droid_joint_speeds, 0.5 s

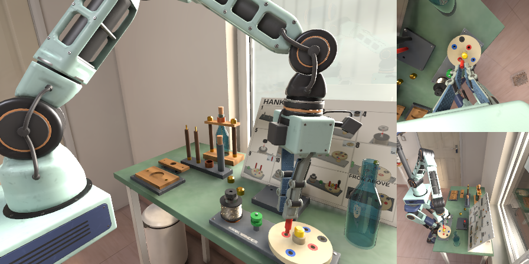R joints 23 37 -39 101 24 58 -27, 313 -373 892, -8 7 -99, -71 -71 0, 11. Torso joints 311. Base. Camera -71 -485 1157, 73 62 -27, 63 -77 -8

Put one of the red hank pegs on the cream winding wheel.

[0.02, 0.03, 0.02, 0.01, 0.02, -0.04, -0.01, 0.94, 0.000, 0.000, 0.000, 0.000]
